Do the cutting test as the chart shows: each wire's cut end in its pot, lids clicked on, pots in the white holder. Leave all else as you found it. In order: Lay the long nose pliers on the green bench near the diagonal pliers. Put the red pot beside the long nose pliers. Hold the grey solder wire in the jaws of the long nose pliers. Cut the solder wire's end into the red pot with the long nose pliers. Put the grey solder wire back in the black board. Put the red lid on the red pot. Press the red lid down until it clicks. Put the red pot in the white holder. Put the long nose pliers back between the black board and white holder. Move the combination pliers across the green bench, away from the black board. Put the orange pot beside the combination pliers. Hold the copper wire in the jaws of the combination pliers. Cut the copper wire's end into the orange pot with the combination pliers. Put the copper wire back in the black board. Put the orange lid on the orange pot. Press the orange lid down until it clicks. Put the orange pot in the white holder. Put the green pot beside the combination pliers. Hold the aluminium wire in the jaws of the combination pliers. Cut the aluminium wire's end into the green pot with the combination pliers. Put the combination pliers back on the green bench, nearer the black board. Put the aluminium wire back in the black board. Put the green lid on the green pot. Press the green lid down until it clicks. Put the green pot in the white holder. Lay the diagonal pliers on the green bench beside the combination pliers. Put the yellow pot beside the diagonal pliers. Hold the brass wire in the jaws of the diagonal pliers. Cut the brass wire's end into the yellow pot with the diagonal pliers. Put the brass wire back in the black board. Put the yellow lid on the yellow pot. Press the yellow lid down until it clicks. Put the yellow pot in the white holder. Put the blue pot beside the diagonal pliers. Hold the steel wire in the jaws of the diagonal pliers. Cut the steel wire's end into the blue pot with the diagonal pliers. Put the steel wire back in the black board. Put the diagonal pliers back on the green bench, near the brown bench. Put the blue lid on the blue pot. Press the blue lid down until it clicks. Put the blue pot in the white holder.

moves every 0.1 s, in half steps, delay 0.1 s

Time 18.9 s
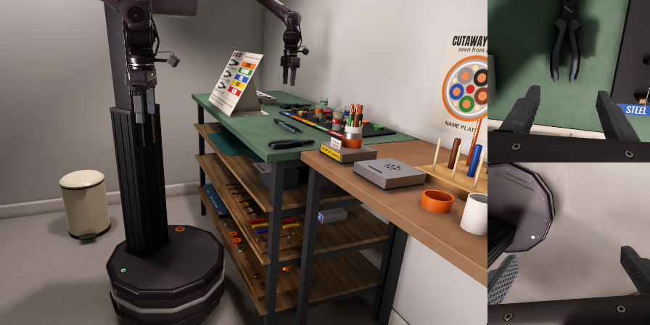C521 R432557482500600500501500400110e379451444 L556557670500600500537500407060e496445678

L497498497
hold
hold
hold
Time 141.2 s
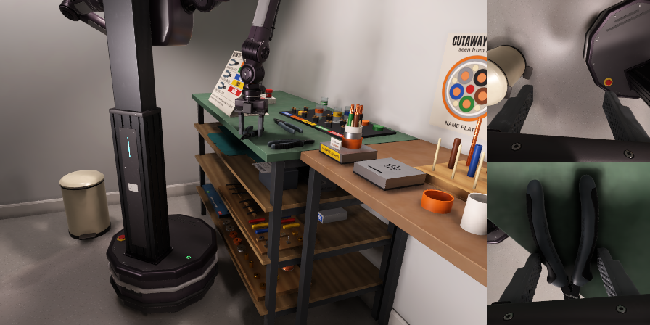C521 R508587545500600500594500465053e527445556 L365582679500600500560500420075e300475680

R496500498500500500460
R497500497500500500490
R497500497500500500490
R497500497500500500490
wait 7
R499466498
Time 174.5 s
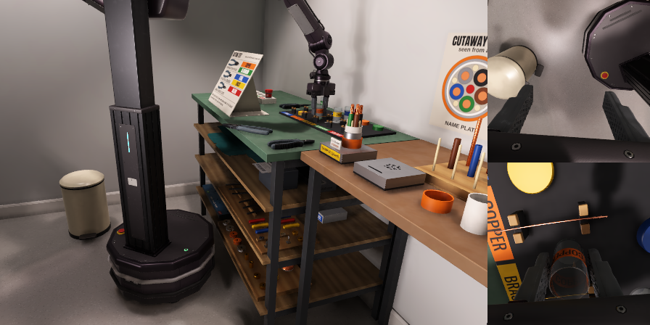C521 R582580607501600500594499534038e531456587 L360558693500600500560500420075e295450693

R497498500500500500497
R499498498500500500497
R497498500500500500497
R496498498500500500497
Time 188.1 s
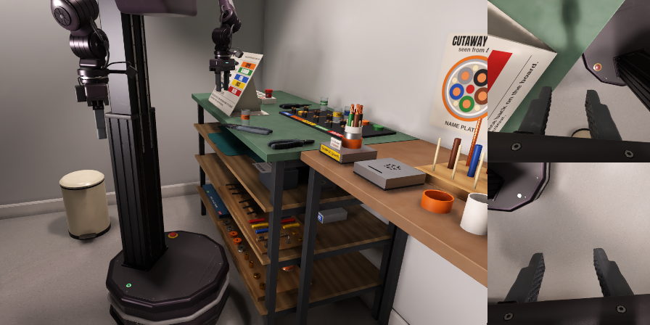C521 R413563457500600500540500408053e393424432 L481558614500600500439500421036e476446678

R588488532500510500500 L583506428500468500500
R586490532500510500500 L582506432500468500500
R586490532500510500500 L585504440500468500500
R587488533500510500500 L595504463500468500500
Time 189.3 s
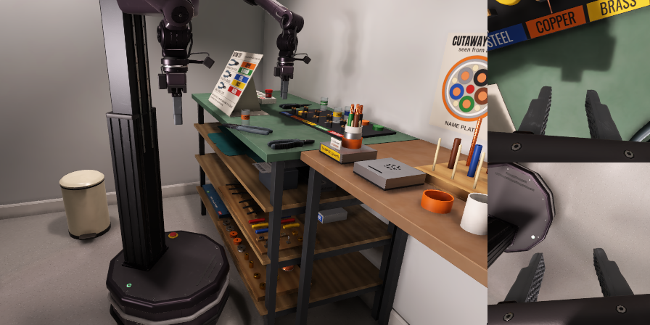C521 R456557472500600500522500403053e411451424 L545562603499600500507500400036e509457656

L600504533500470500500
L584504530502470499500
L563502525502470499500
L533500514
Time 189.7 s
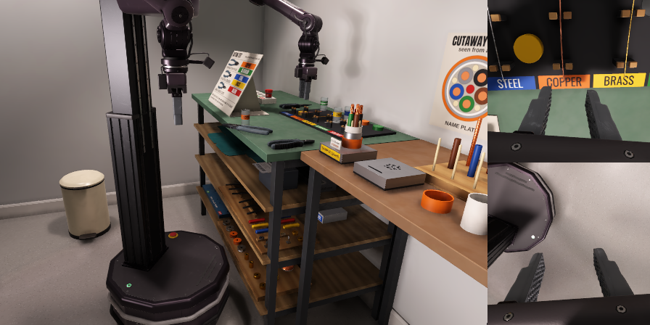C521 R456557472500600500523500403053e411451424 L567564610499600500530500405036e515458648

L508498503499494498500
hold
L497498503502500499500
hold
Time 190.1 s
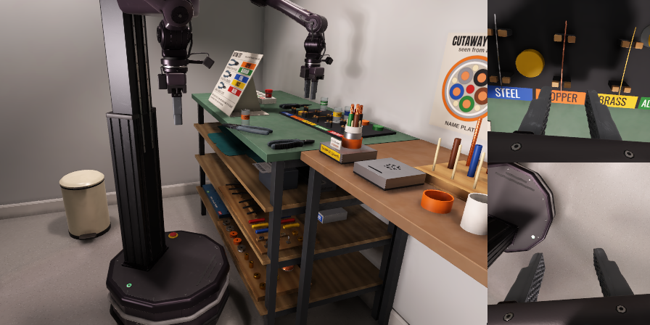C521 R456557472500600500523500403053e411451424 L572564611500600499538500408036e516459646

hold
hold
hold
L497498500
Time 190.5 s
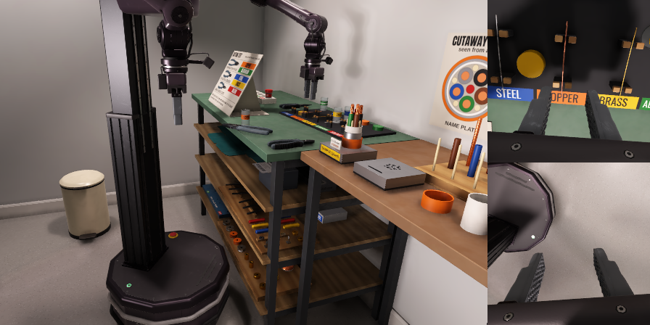C521 R456557472500600500523500403053e411451424 L572564611500600500538500408036e516459646

L497496500
hold
L497498500
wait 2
L512526514500500500476
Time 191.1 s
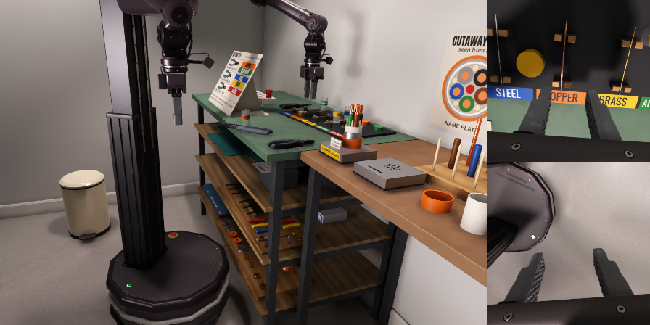C521 R456557472500600500523500403053e411451424 L572563611500600500538500408036e516459646

L527552525
L525560523
L517556517
L508550509499500498500
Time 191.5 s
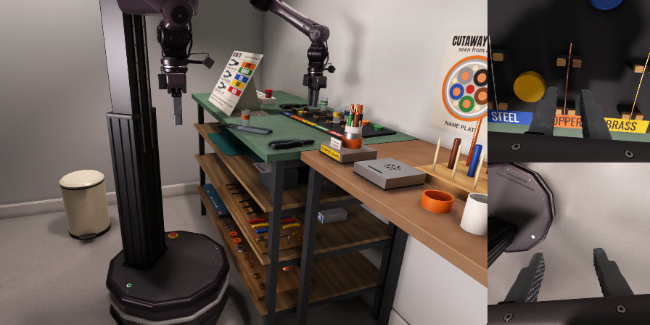C521 R456557472500600500523500403053e411451424 L576574615499600500538500408016e518464640

L501540504
L498520501
L497504500
hold
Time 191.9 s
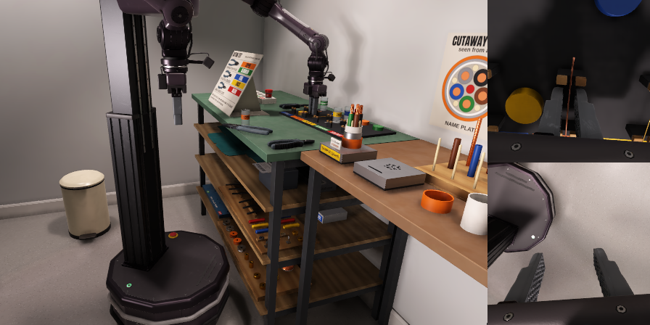C521 R456557472500600500523500403053e411451424 L577582616500600500538500408012e519469635

hold
L498498501500500500497
hold
L497498500
hold
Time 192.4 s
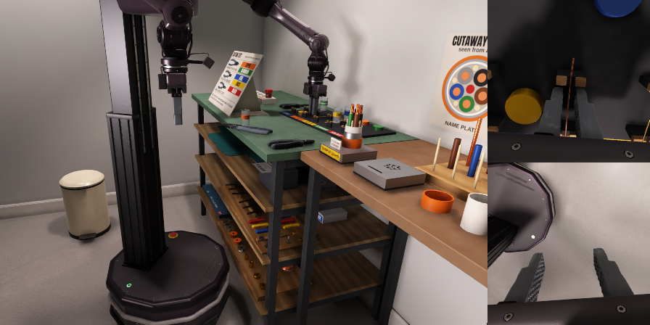C521 R456557472500600500523500403053e411451424 L578582616500600500538500408008e519469635

L497498500500500500497
hold
L497498500500500500497
hold
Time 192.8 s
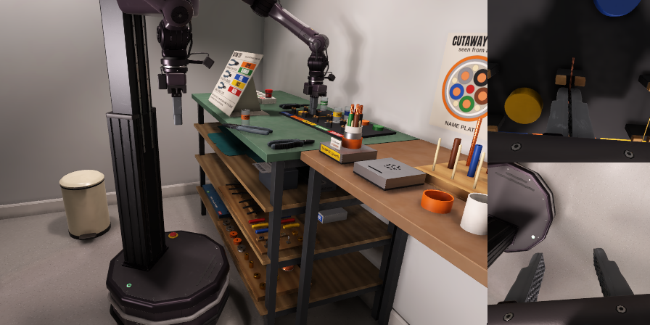C521 R456557472500600500523500403053e411451424 L577582616500600500538500408001e519469634

hold
R511502509499486498460 L498466501e500476513
R527504519499470498460 L494434500e497458534
R538504526500462500460 L479428491503502495500e491456550
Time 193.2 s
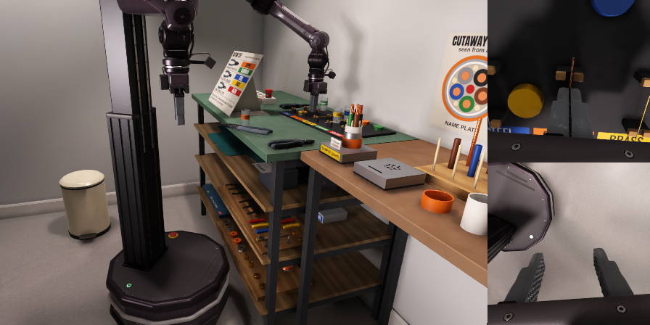C521 R458558473500600500530500405053e412452424 L578576616500600500538500408000e519467636

R545506527500462500500 L462438477504508489500
R550506531500464500463e569540507 L454456471507514481500
R551506532500464500500e573538511 L453472467509518474500
R551506532500464500500 L453480464508520472500
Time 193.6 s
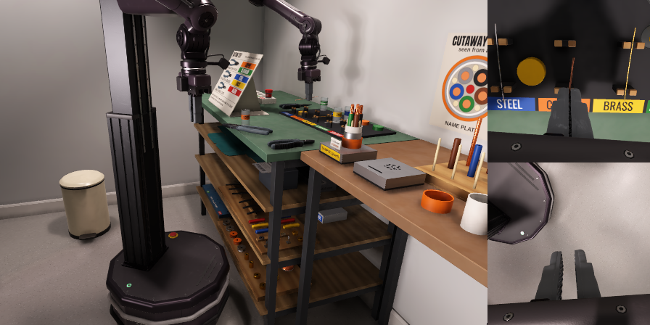C521 R469559480500600500556500417013e423461425 L570565611512599504531500405000e514458649

R550506534500464500500 L453480464506520471500
R551506532500464500500 L450480464506520471500
R553506534500464500500 L450482464505520472500
R553506534499464498500 L452482462504520470500
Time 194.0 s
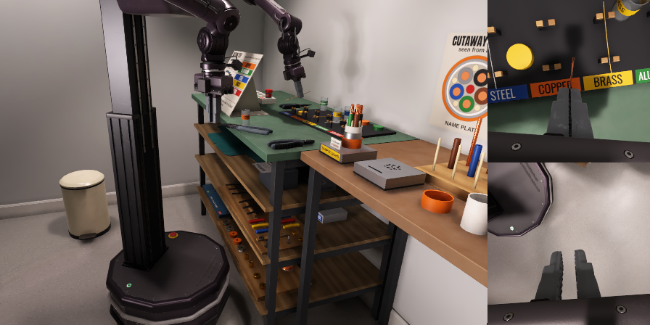C521 R481561487500600500577501436013e438469429 L560561603534594506516500401000e508456657

R553506534500464497500e565510526 L452480462502520469500
R551506532500464500500e568500526 L450480461501520470500
R550506531500464500500e562500529 L452480462501520470500
R542506527500470500500e549502526 L460482466499518474500
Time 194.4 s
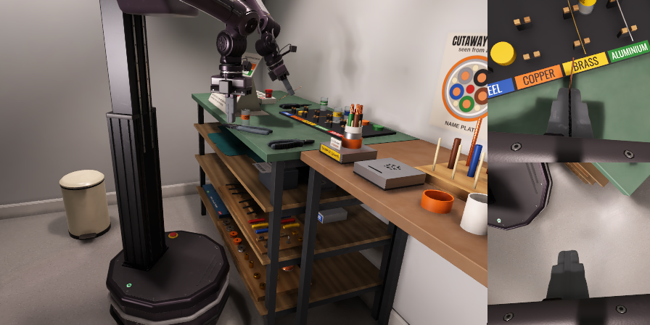C521 R493562495500600500591500460000e452472435 L549557594555584500501500400000e503457662

R535504522500474500500e544498523 L464484470497514479500
R533502519500476497500e544486520 L468484472497512479500
R530504519502478499500 L469484474497512479500
R530504519500478500500 L472484474496512480500
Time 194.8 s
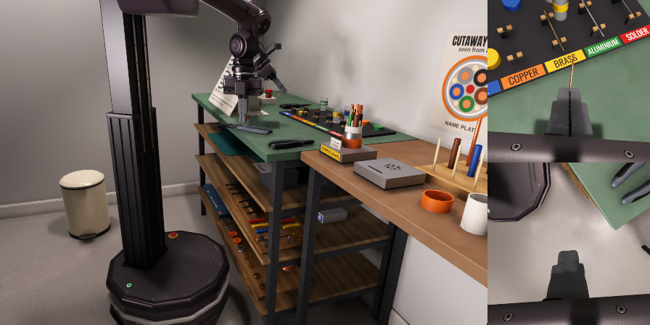C521 R501564500500600500598500479000e462471440 L542554588567574493490500400000e502457662

R530504519500480500500 L473484475497512481500e541526449
R527502516500480500500 L475484477497512481500e532540449
R523502514500482500500 L475486480496510483500e522548452
R519502513502482499500 L475486480496510483500e509554458
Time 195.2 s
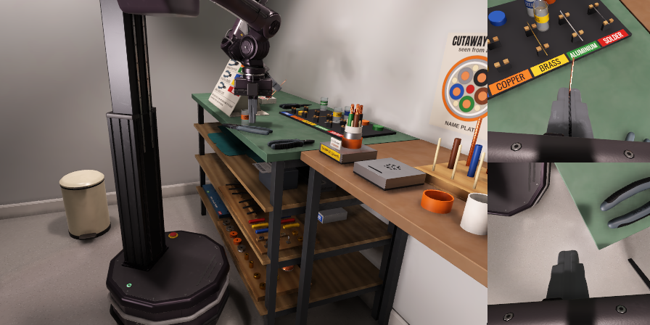C521 R508565504500600500600500495000e469471446 L536551583575564485481500402000e510462653

R519502513502482499500 L471488475495510485500e477564488
R519500513499482498500 L469486474494510484500e436574526
R516500513499480498500 L470484478496510480500e415572539
R515500511500478500500 L470484481496510480500e418558534
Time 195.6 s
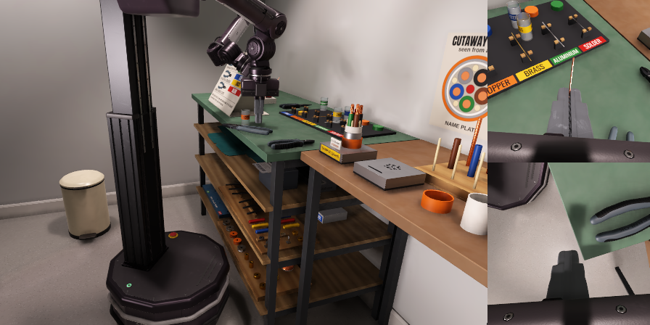C521 R513565507500600500600500509000e473471449 L530548578581555477474499404000e505476651

R514502507500480500500 L466482476495512478500e427546523
R507500505 L459480464492516475500e432542513
L451478458489520472500e437538507
R497500500502500499500 L442476457488520471500e446534502
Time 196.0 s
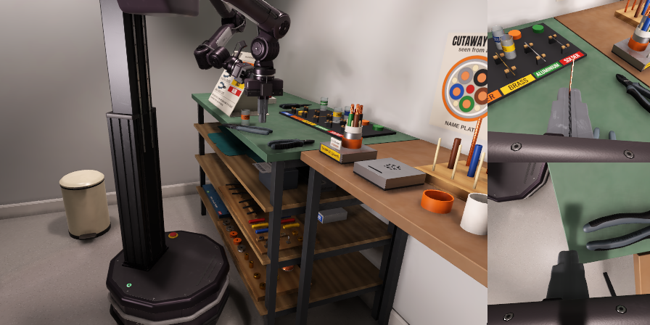C521 R515566509500600500598500520000e476470452 L522544572586539466464500407000e488487656

L442474457486520472500e455528497
L446474459485520473500e459522498
L452478462485520473500e460518500
R499498498 L461480470485520473500e467514499
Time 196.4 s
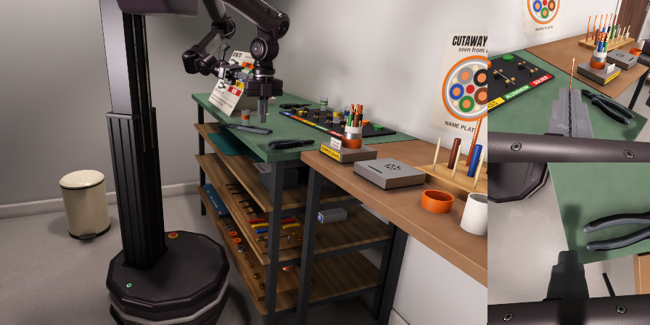C521 R515566509500600501598499520000e475470452 L511539563585516451450500413000e476494656

L470484478485518476500e479508500
L482490489490512485500
L492496497
hold
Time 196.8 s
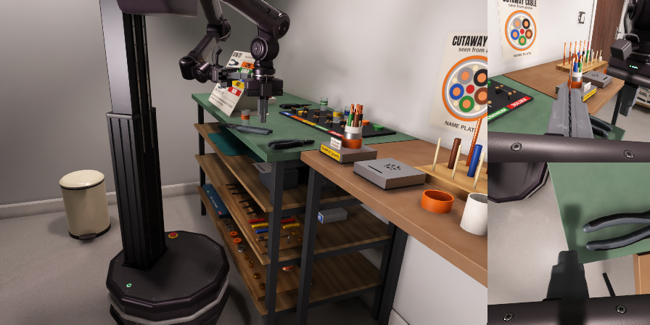C521 R515566508500600501598500520000e475470452 L506536559581500441441500419000e471496656

hold
B500500501
B499498507
B498495517
B497492528
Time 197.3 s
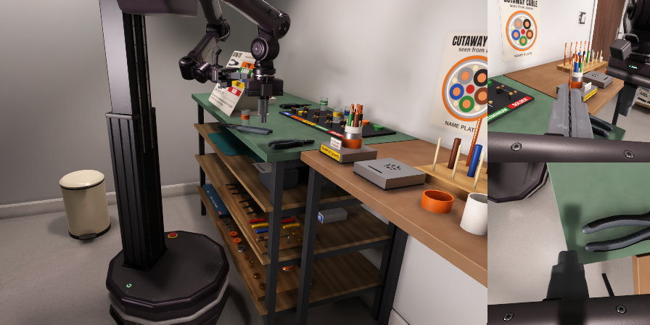C521 R516566509500600501598500522000e476470452 L505537560582500442442500418000e470496656

B496489538
B495486547
B494483556
B494481563
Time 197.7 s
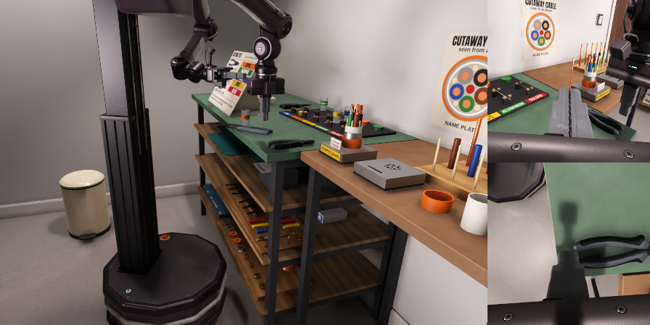C521 R518566517500600501594500534000e485470454 L501536566588500453453500412000e456496657

B494480569
B493479573
R499500498 B493478576
B493477577
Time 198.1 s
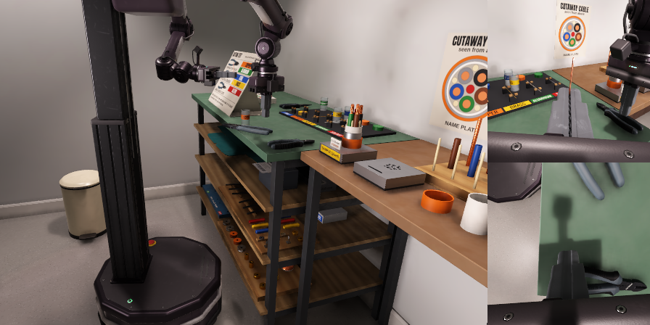C521 R519566530500600501585500553000e500470462 L492536574596500473473500404000e429496654

B493477577
B493478575
B493479571
B494481565
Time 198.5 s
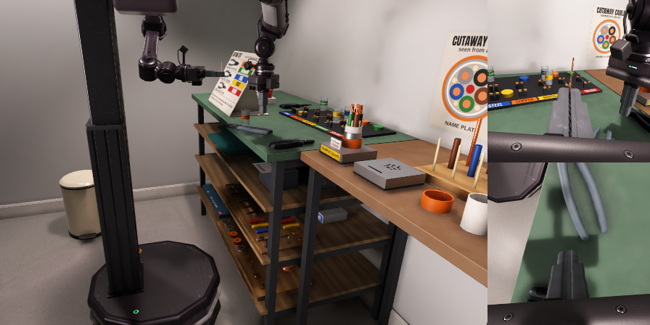C521 R517566544500600501570500572000e515470474 L481536581600500496496500400000e401496644

B495483559
B495485551
B495488543
B496491533
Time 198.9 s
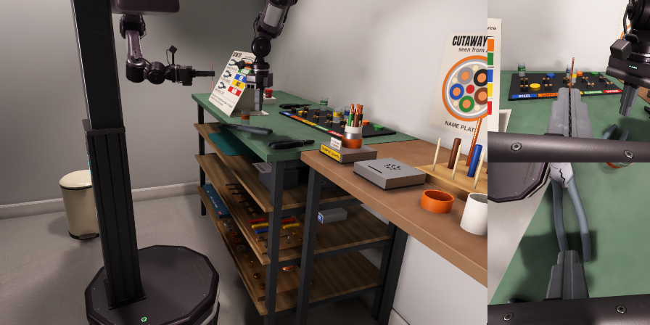C521 R514566555500600501556500583000e524470485 L472536585599500514514500401000e381496632

B498494522
L499500498 B499497510
hold
hold
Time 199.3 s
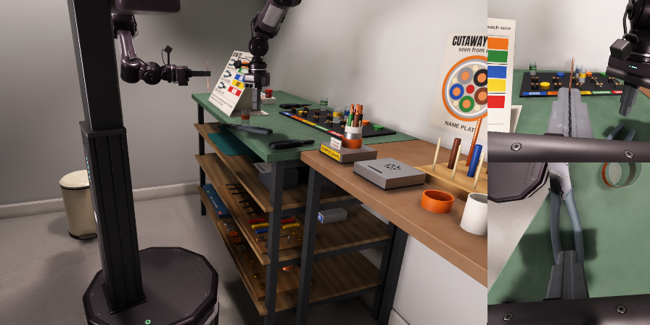C521 R512566558500600501552500586000e527470490 L468537585598500519519500402000e374496626

hold
hold
hold
hold
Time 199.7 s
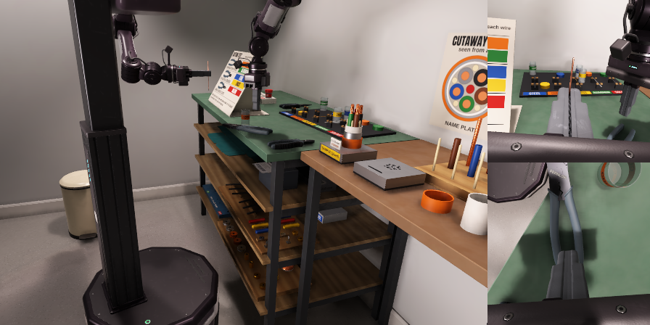C521 R512566558500600501552500586000e527470490 L469537585598500519519500402000e374496626

hold
L499504498
L499526498e491510484
L497552500e480518464
L496574501e477526449
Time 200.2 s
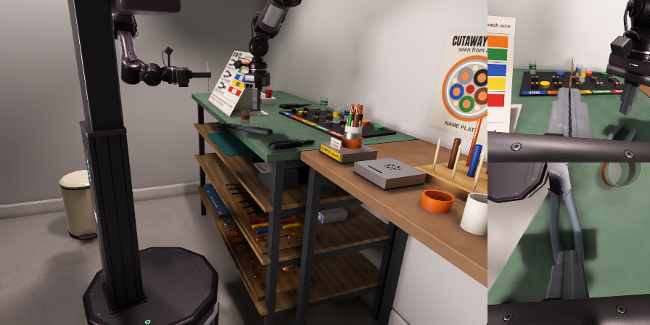C521 R512566558500600501552500586000e527470490 L469539585598500519519500402000e373497624

L497586500500498500500e479532436
L497590500e481534426
L496588501e492532430
L496578501
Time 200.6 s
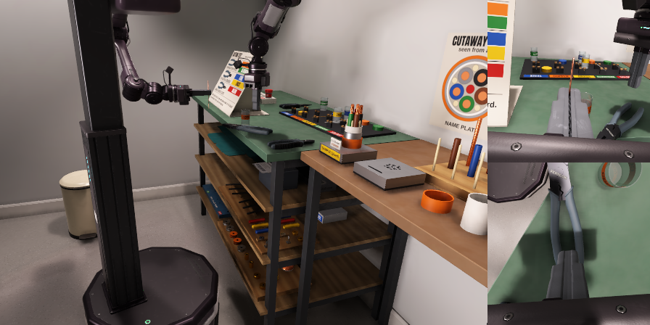C521 R512566558500600501552499586000e527470490 L468557586598499520520500402000e368503610

L497560500498498501500
L497532500
hold
hold
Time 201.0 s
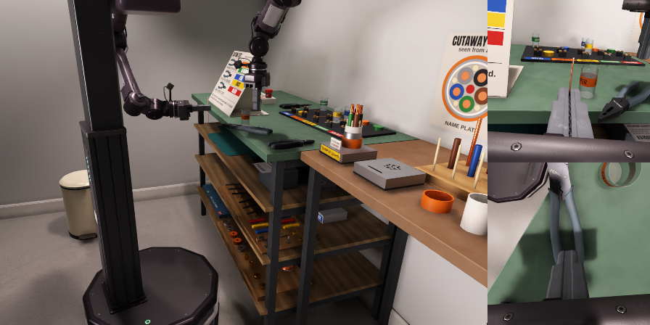C521 R512566558500600501552500586000e527470490 L468570586598500521521500402000e370509600

L499498498
hold
hold
hold
L502498499
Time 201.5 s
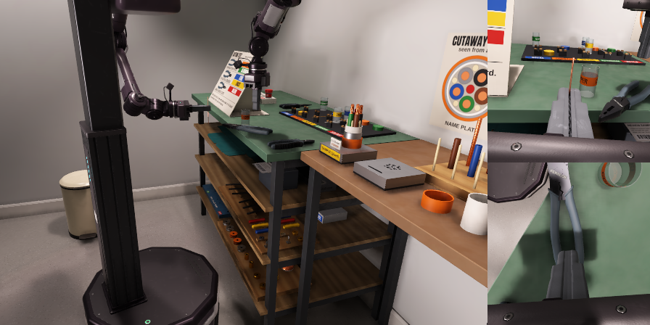C521 R512566558500600501552499586000e527470490 L468570586598500521521500402000e370508601

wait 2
L499500498
hold
R502512496
R506534492500498500500
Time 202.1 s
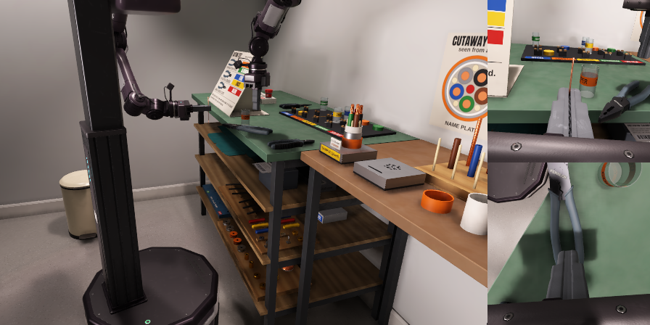C521 R512566558500600501552500586000e527470490 L468571586598500521521500402000e370508601

R511552488
R511558488499498498500
R509554489499496498500
R505544493
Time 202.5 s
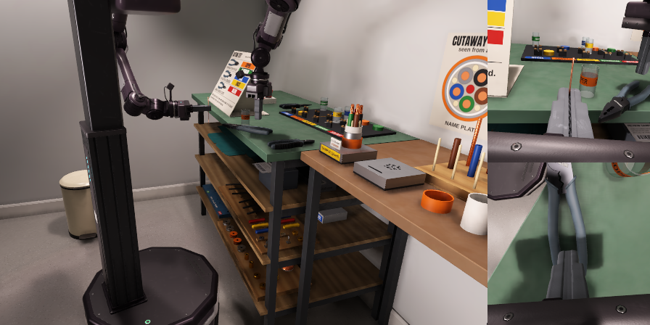C521 R515576556500600500551500586000e525474490 L468570586598500521521500402000e370508601

R502536496
R499534498
R499526498
hold
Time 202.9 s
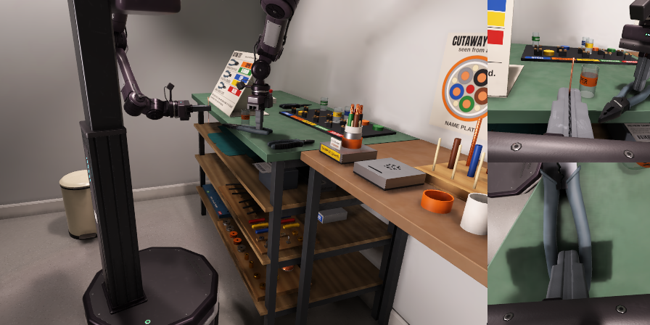C521 R515585555500600500549500587000e523478492 L468570586598500521521500402000e370508601

hold
hold
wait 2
R500498497
hold
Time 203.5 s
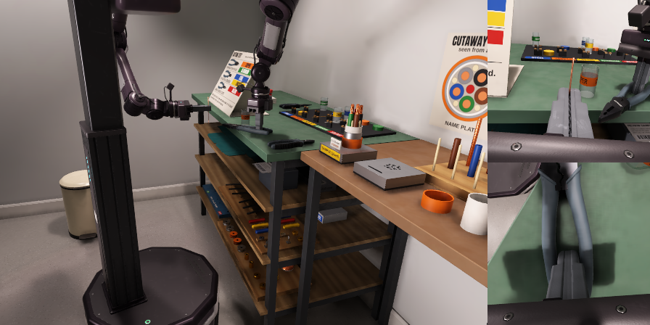C521 R516587555500600500549500587000e523479492 L468571586598500521521500402000e370508601

hold
hold
R499498498500500500531
hold
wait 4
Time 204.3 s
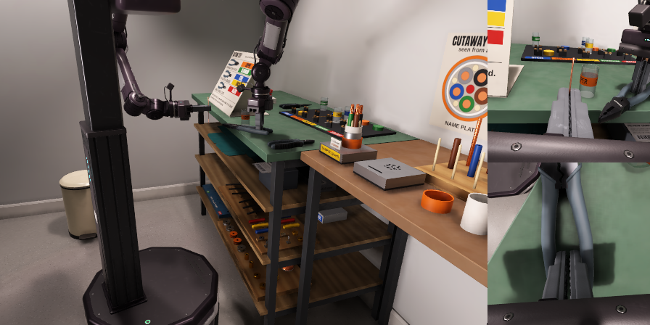C521 R516587555500600500549500587010e523479492 L468570586598500521521500402000e370508601

hold
hold
hold
hold
R499476498
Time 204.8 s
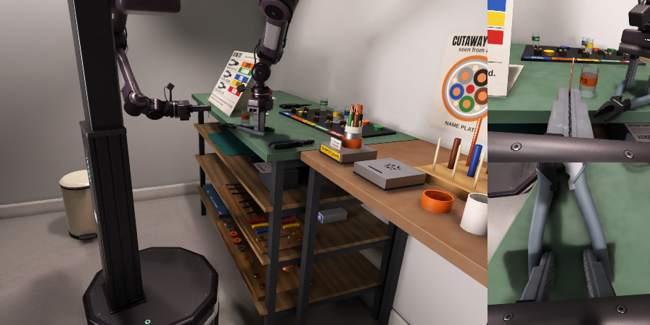C521 R516587555500600500550500587031e523479492 L468571586598500521521500402000e370508601

R499456498
R500466500
hold
hold
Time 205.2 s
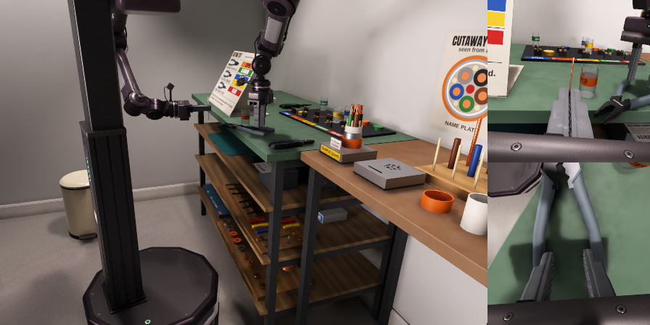C521 R516580555500600500549500587031e524476490 L468570586598500521521500402000e370508601

hold
hold
R497480497508500512540
R497462497515500527540
R506454495518500530540
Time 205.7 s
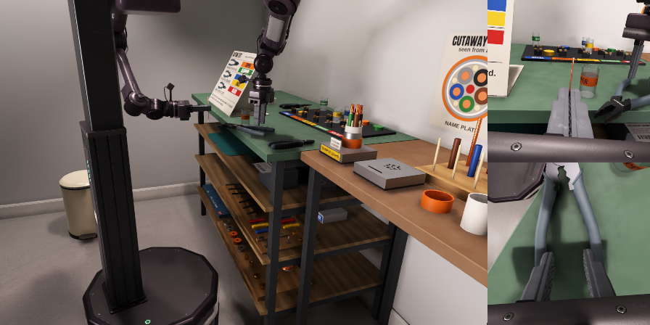C521 R516578555494600503550500587031e525475488 L468571586598500521521500402000e370508601

R512456492516500528540
R510472494510500518540e506482476
R503490497504500505540
R497498500500500500540
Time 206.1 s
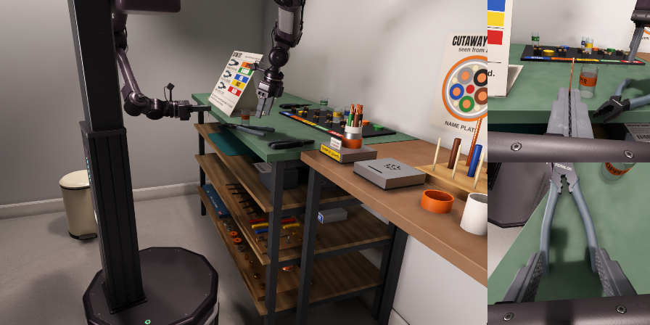C521 R518571554478597513550500587064e527471479 L468570586598500521521500402000e370508600

R497500500500500500539
R497500500
hold
hold
